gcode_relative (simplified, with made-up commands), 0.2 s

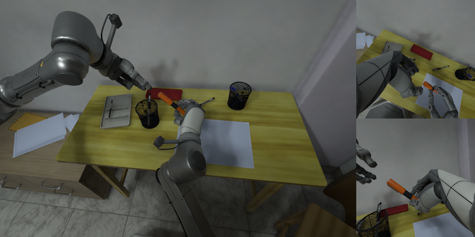R 608 -112 161, 71 49 -51, 71 -49 51, 9, tips 16 35 133, 25 61 135, 6 61 135, -11 68 132. L 612 -5 256, 0 -70 -71, -64 -55 54, 44, tips 14 -21 134, 25 -81 136, 7 -81 135, -11 -43 71. Base. Camera 199 -199 627, 61 14 -78, 16 -99 -6

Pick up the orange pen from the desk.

T1 G91 G1 X-0.3 Y0.7 Z0.1 A0.0 B-0.2 C0.4 S0.0
T2 G91 G1 X0.5 Y-1.2 Z-0.4 A0.0 B0.0 C0.0 S44.7
